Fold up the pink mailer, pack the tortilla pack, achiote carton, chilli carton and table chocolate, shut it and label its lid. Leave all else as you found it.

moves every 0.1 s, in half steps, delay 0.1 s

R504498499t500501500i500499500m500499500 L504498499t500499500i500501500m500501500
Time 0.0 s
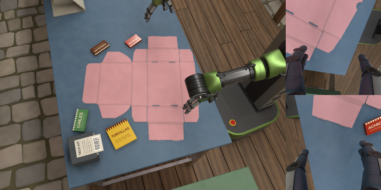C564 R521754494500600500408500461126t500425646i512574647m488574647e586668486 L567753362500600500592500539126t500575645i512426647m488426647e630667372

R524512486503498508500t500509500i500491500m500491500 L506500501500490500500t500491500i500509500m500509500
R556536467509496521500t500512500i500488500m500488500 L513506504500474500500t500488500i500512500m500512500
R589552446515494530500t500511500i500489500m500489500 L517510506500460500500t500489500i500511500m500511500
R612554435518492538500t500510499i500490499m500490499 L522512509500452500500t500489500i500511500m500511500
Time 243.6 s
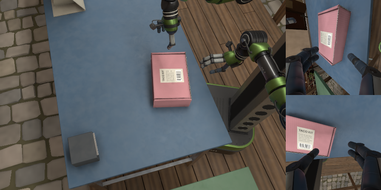C564 R525724430493599512462486592074t500454646i512545647m488545647e604682464 L576741402424564496564576504074t500546646i512455647m488455647e625676321

done
